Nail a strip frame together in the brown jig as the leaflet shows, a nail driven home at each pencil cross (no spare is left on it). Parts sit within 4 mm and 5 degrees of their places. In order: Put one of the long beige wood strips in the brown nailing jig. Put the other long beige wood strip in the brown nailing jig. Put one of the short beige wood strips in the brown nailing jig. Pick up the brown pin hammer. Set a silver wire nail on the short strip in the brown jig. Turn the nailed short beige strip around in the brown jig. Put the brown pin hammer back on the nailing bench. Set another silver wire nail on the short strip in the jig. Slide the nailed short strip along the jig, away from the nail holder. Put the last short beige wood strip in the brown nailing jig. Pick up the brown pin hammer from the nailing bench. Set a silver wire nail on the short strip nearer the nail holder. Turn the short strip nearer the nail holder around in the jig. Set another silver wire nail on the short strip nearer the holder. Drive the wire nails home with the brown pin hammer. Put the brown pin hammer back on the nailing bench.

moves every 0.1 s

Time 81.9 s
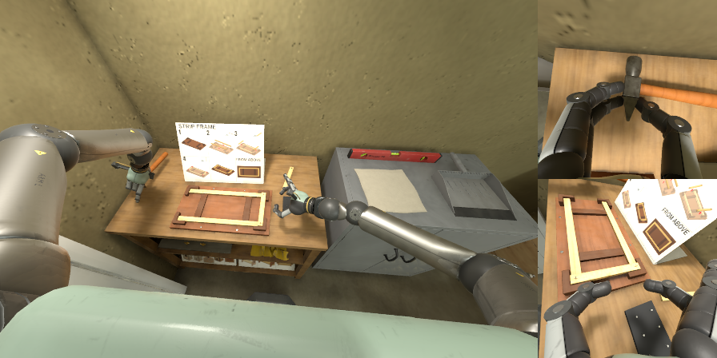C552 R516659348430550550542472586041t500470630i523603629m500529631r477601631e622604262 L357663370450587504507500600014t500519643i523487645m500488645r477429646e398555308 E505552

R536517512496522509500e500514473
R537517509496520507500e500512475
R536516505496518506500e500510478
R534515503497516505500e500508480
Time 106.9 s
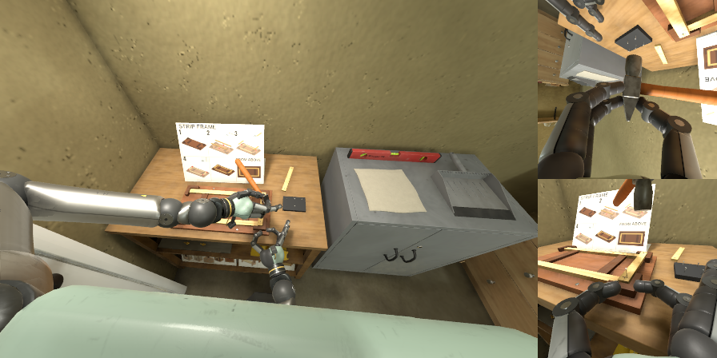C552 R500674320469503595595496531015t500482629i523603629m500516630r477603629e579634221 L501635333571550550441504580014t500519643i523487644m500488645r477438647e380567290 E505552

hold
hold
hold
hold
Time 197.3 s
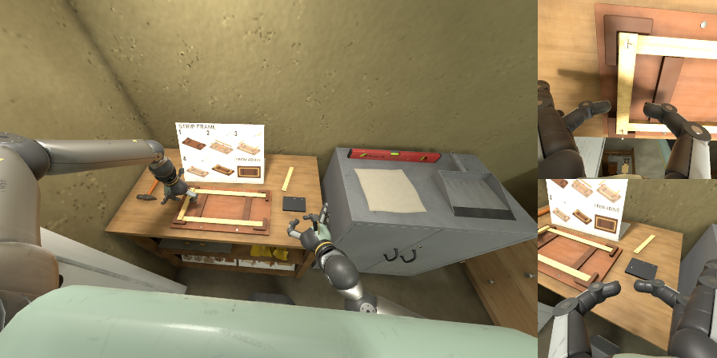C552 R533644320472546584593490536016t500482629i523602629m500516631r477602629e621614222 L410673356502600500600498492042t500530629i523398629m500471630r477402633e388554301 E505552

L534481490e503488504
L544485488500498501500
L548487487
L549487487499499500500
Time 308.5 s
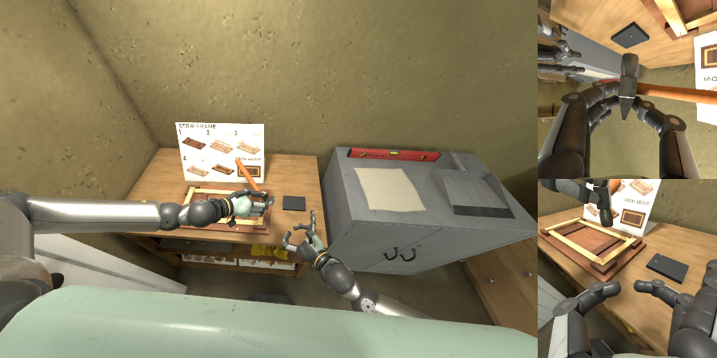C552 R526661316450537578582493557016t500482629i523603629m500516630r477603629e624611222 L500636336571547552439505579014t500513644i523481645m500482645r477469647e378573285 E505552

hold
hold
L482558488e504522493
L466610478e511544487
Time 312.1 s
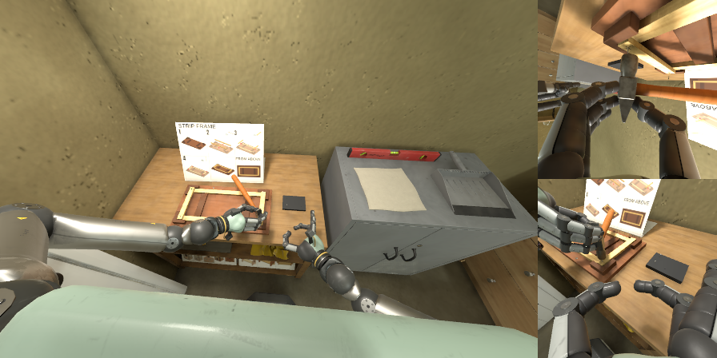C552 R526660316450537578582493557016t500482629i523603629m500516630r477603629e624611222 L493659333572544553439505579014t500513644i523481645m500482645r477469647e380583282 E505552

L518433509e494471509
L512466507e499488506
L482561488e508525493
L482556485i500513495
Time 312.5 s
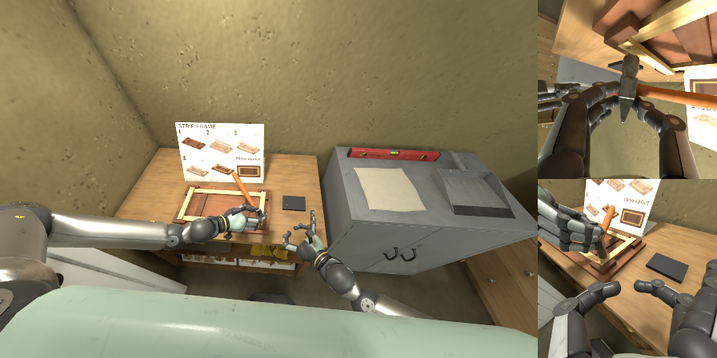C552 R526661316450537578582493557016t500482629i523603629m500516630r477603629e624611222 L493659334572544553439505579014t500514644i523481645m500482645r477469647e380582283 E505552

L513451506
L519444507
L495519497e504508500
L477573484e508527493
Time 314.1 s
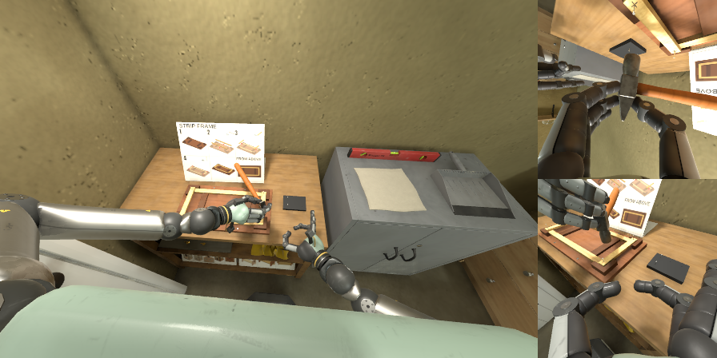C552 R526661316450537578582493556016t500482629i523603629m500516630r477603629e625611222 L498645335572546552439505579013t500513643i523482645m500482646r477469647e379577284 E505552

L478575484e509531491
L493517493e502508497
L517435508e493471509
L524428514
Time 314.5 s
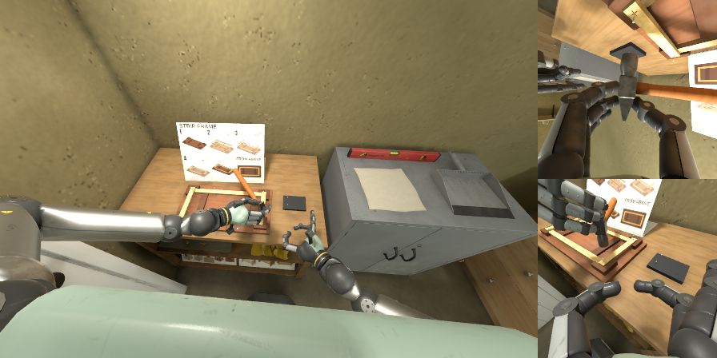C552 R526661316450537578582493557016t500482629i523603629m500516630r477603629e625611222 L499642336572546552439505579014t500513644i523481645m500482645r477469647e380578284 E505552

L512466505
Li500514495
hold
hold
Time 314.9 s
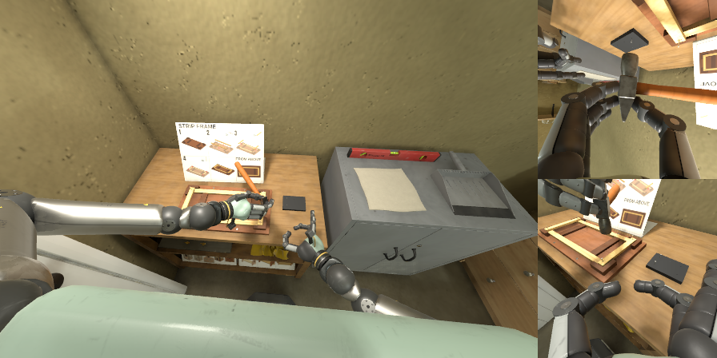C552 R526661316450537578582493557016t500482629i523603629m500516630r477603629e624611222 L499640336571547552439505579014t500513644i523481645m500482645r477469647e378574285 E505552

L499498499
hold
L500498500
L500498500
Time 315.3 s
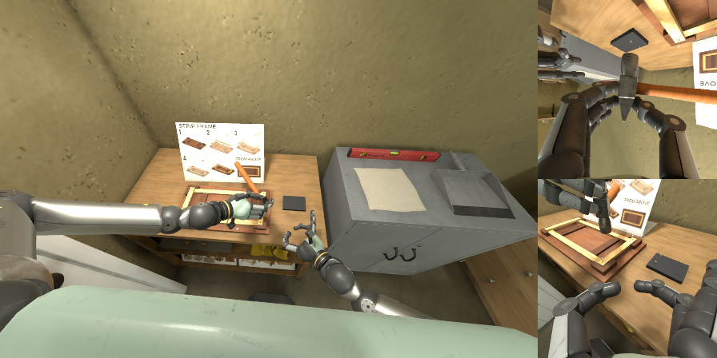C552 R526661316450537578582493557016t500482629i523603629m500516630r477603629e624611222 L499639336572547552439505579014t500513644i523481645m500482645r477469647e378574285 E505552

hold
hold
L501493499501500499500
L503488500501501498500
L503487501501501498500
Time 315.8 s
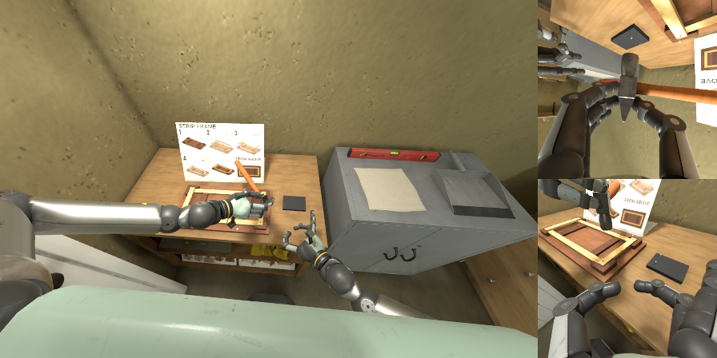C552 R526661316450537578582493557016t500482629i523603629m500516630r477603629e624611222 L500637336573545552440505580014t500513644i523481645m500482645r477469647e378574285 E505552

L502490501501500498500
L501494500501500499500
L501497499
hold
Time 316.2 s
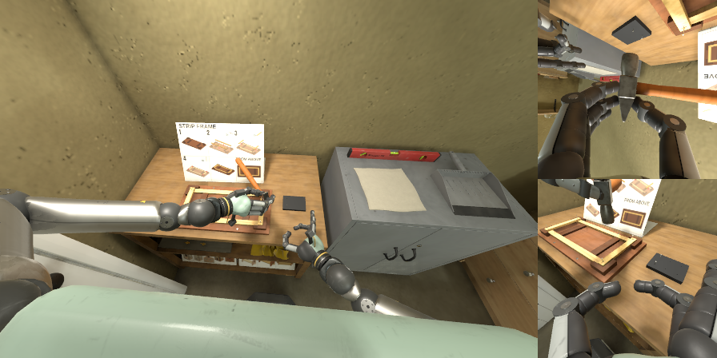C552 R526661316450537578582493557016t500482629i523603629m500516630r477603629e624611222 L500635337573544552440506580014t500513644i523481645m500482645r477469647e378573285 E505552

hold
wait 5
L482559488e504524492
L466611477e511545487
L482553485e505521493
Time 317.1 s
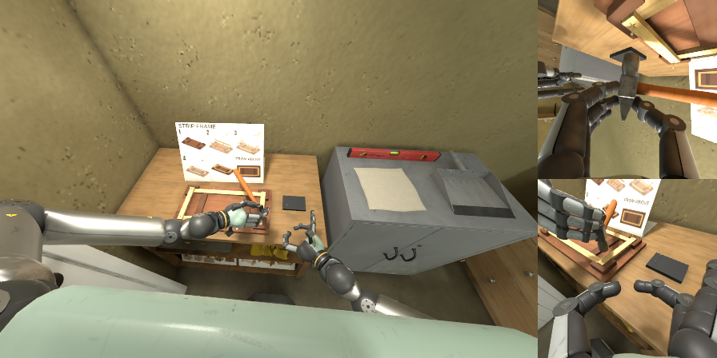C552 R526661316450537578582493557016t500482629i523603629m500516630r477603629e624611222 L493658333573544552440506580014t500513644i523481645m500482645r477469647e380582282 E505552

L519433511e494474508
L521440512e495476509
L492530493e504512497
L475580481i500513495
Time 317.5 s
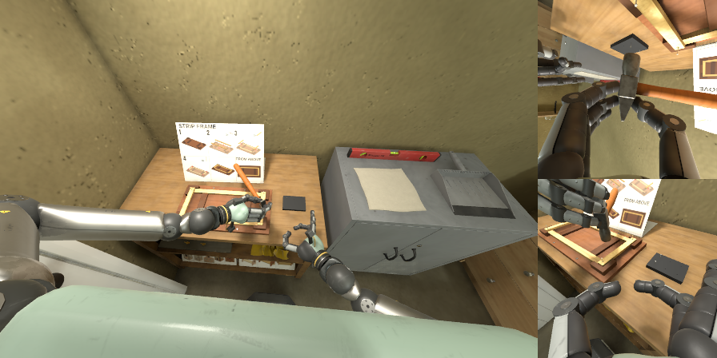C552 R525661316450537578582493556016t500482629i523603629m500516630r477603629e623611222 L496651335573544552440506580014t500513643i523482645m500482645r477469647e378579283 E505552

L498500496
L522423512e493468511
L511468507e498488506
L480571485e508528492
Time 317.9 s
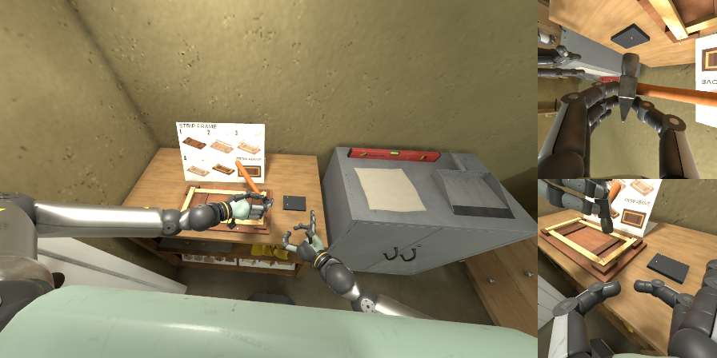C552 R526661316450537578582493556016t500482629i523603629m500516630r477603629e624611222 L498643336573543552440506580014t500513643i523482645m500482645r477469647e379577284 E505552

L481559485e506524492
L512453506e496482505
L522431511e494473510
L498509497e502505499
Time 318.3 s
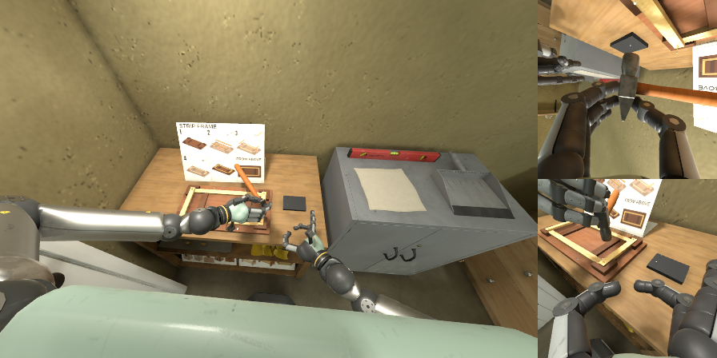C552 R526661316450537578582493557016t500482629i523603629m500516630r477603629e625611222 L499642336574543552440506580013t500513643i523482645m500482645r477469647e379576284 E505552

L475582481e509534489
L491521492e502509496
L520426512e493468511
L516453510
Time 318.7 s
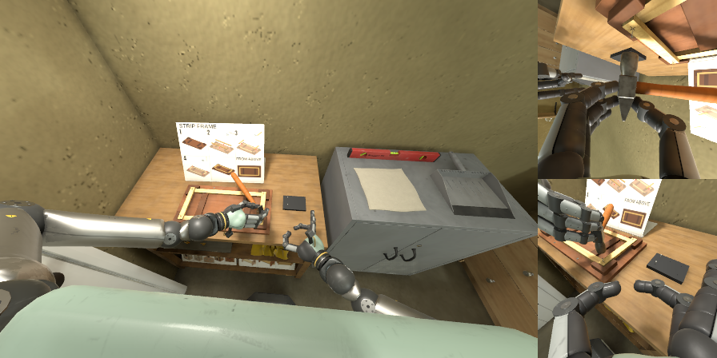C552 R526661316450537578582493557016t500482629i523603629m500516630r477603629e625611222 L498645335574543552440506580013t500513643i523481645m500482645r477469647e379577284 E505552

L486553489
L478572483
L505476501e498491503
L522426511e495468513
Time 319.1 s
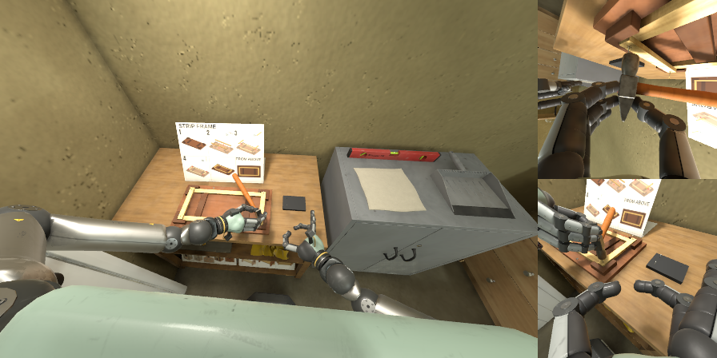C552 R526661316450537578582493557016t500482629i523603629m500516630r477603629e625611222 L495653333574544552440506580013t500513643i523481645m500482645r477469647e380580282 E505552

L505488503e500496503
L477578483e509532491
L486541488e504517494
L517435510e494474508
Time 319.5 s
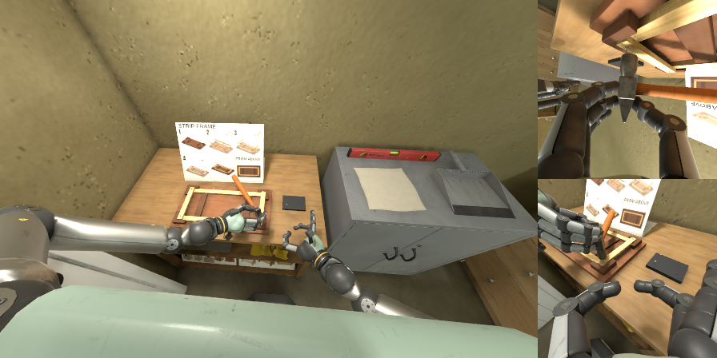C552 R526660316450537578582493557016t500482629i523603629m500516630r477603629e624611222 L493658333574543552440506580014t500513643i523481645m500482645r477469647e380582282 E505552

L520441510
L492531493
L475578482
L498497497e500499500
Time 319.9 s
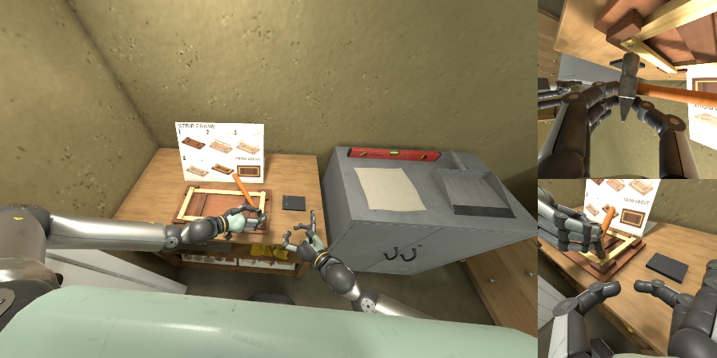C552 R526660316450537578582493557016t500482629i523603629m500516630r477603629e624611222 L493658333574542552440506580014t500513643i523481645m500482645r477469647e379583281 E505552

L522424512e494466513
L512468508e499487507
L480568486e508528492
L481558485e506525492
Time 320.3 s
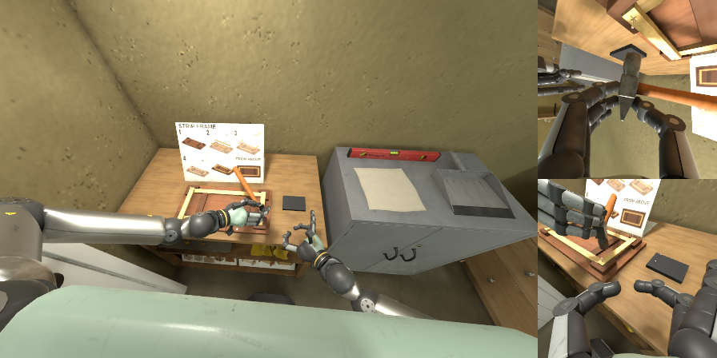C552 R525661316450537578582493557016t500482629i523603629m500516630r477603629e623611222 L494657333573544552440506580013t500512643i523482645m500482645r477469647e379581282 E505552

L511453505e496482505
L522432510
L499508498i500515495
L475582482
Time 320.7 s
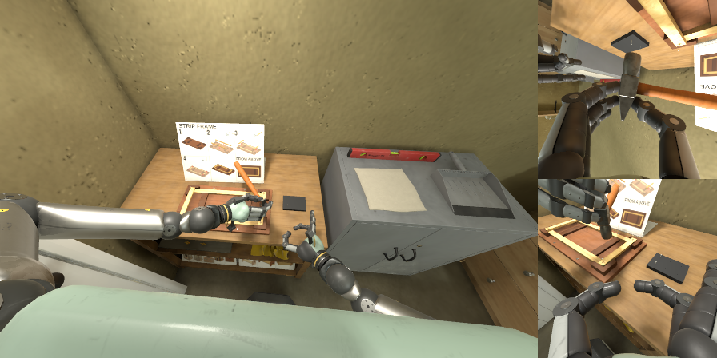C552 R526661316450537578582493556016t500482629i523603629m500516630r477603629e624611222 L497648335573544552440506580013t500513643i523482645m500482645r477469647e379578283 E505552

L491522493i500512496e502509497
L520427512e494468513
L516454509
L486551489
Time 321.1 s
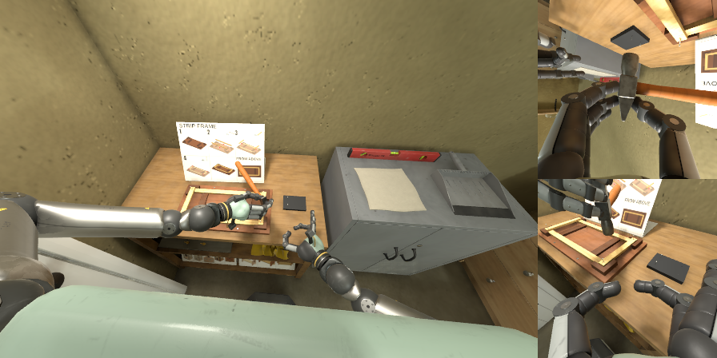C552 R526661316450537578582493556016t500482629i523603629m500516630r477603629e624611222 L498643336574543552440506580013t500512643i523482645m500482645r477469647e379576284 E505552

L478570483i500511496
L504477501i500512496e499491503
L522427511e495468513
L505487503i500514495e500494504
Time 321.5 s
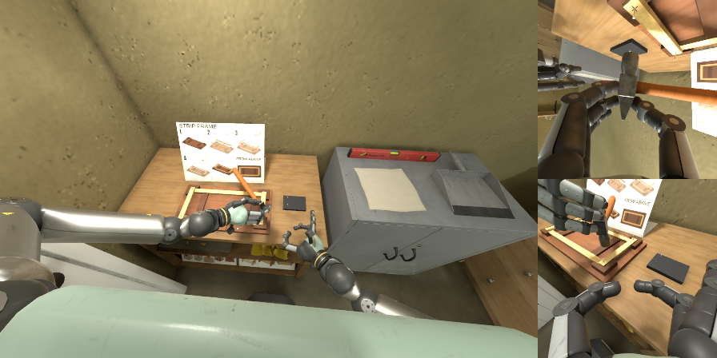C552 R526661316450537578582493557016t500482629i523603629m500516630r477603629e625611222 L499643336574543552440506580013t500512643i523482646m500482645r477469647e379577284 E505552

L476580483i500513495e510533491
L486539489e504517494
L518435509e494474508
L520441510
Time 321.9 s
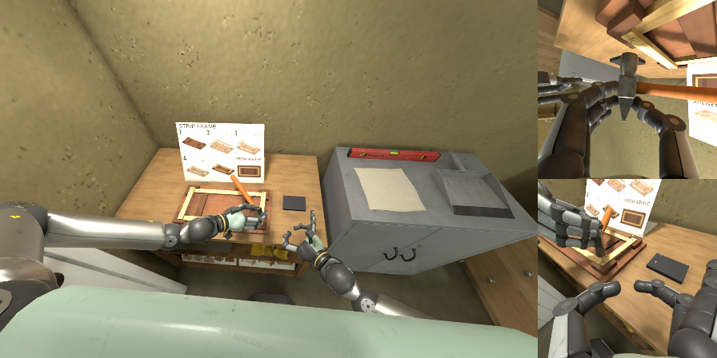C552 R526661316450537578582493557016t500482629i523603629m500516630r477603629e625611222 L497648335574543552440506580013t500513643i523480646m500482645r477469647e380578284 E505552

L492531494
L475578482i500512496
L498499496e500500500
L521425511i500514495e494467513
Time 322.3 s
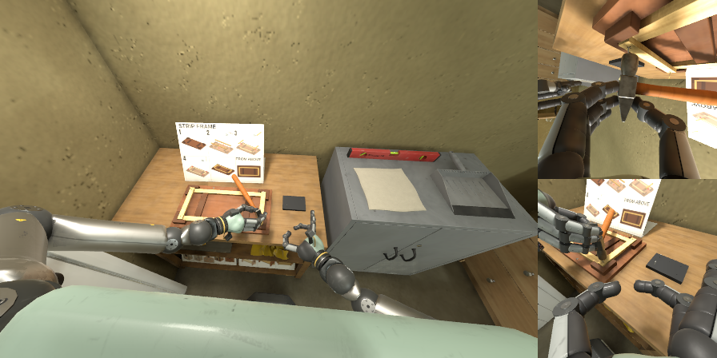C552 R526661316450537578582493557016t500482629i523603629m500516630r477603629e625611222 L494656333573544552440506580013t500512643i523481645m500482645r477469647e380581282 E505552

L511470507e499489506
L480568486e509529492
L481559485
L512452506
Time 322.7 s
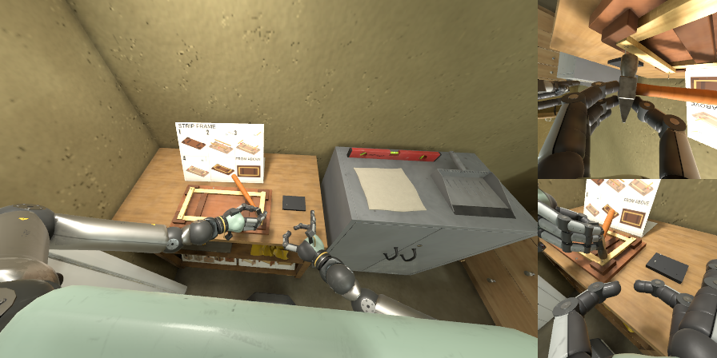C552 R526660316450537578582493557016t500482629i523603629m500516630r477603629e624611222 L493658333574542552440506580014t500513643i523481645m500482645r477469647e380582282 E505552

L526417513e494466513
L520438511
L507481501
hold
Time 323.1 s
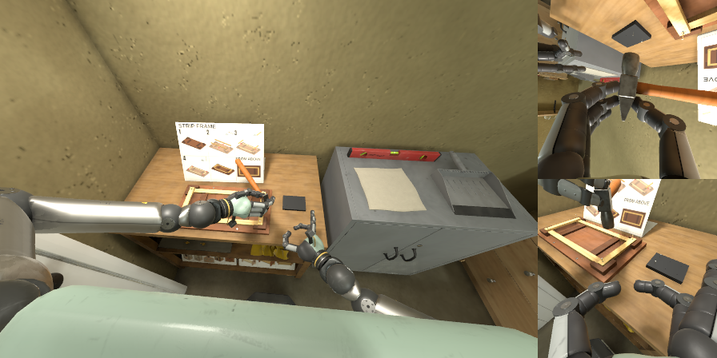C552 R526660316450537578582493556016t500482629i523603629m500516630r477603629e624611222 L500636336573544552440506580013t500513643i523481645m500482645r477469647e378573285 E505552

L499497499
hold
hold
L501498500
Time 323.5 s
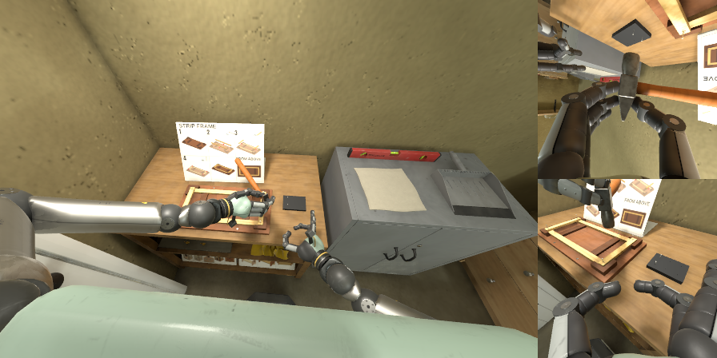C552 R526660316450537578582493557016t500482629i523603629m500516630r477603629e625611222 L500636336573544552440506580013t500513643i523481645m500482645r477469647e379573285 E505552

hold
L500498499
hold
hold
L499500499499500501500
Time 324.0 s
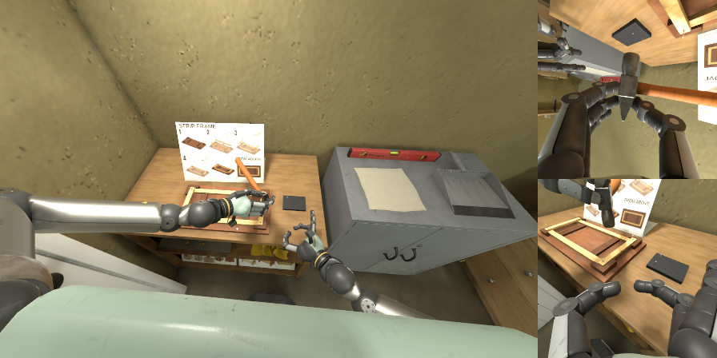C552 R526660316450537578582493557016t500482629i523603629m500516630r477603629e624611222 L500636337573543552440506580013t500513643i523481645m500482645r477469647e378573285 E505552

L499501499498501501500
L499502499497502501500
L499502499497501501500
hold
